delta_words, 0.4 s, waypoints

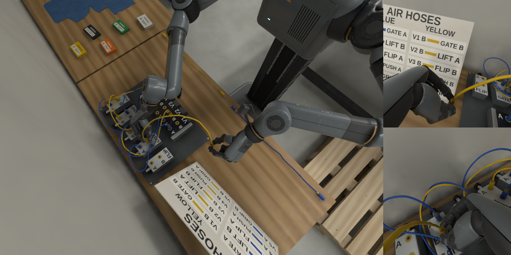R -218 679 201, 20 69 -69, -94 34 7, 0, tips 15 34 124, 24 56 125, 6 45 63, -14 43 56. L 52 603 146, -60 74 30, 29 -15 95, 0, tips 17 -34 124, 24 -57 125, 6 -45 63, -14 -43 56. Base. Camera 754, -4 94 34, 100 5 0

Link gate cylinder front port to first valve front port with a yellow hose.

R down 9 tipaway 0 close 1t504518494i499483493m500500500r500500500 L right 0 close 1t503490497i499511496m500500500r500501500 B500500500
